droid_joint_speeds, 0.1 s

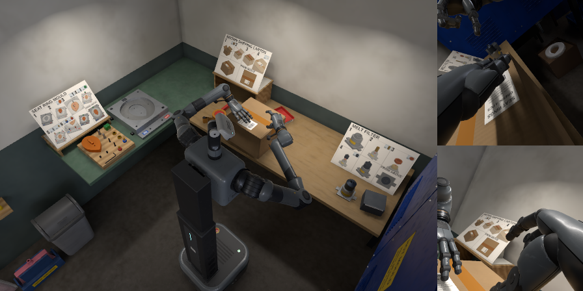R joints 40 45 -47 116 35 -16 41, 579 69 344, 28 73 -62, 53 43 74, 49, tips 16 2 124, 28 90 125, 6 44 74, -13 40 66. L joints 29 63 -14 91 112 -87 -65, 548 297 216, 0 -19 -98, -6 98 -19, 25, tips 58 -103 74, 33 -142 97, 6 -146 108, -22 -144 97. Torso joints 752. Base. Camera -605 -705 1694, 46 47 -75, 70 -71 -2

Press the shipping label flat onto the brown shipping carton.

[0.01, 0.02, -0.01, -0.02, 0.03, 0.03, -0.01, 0.50, 0.000, 0.000, 0.000, 0.000, 0.000, 0.000, 0.000, 0.000, 0.000, 0.000, 0.000, 0.000, -0.12, 0.30, 0.34, -0.08, 0.28, -0.31, -0.08, 0.72, 0.000, 0.000, 0.000, 0.000, 0.000, 0.000, 0.000, -0.016, -0.012, 0.000, 0.000, 0.000, 0.000, 0.000, 0.000, 0.00]
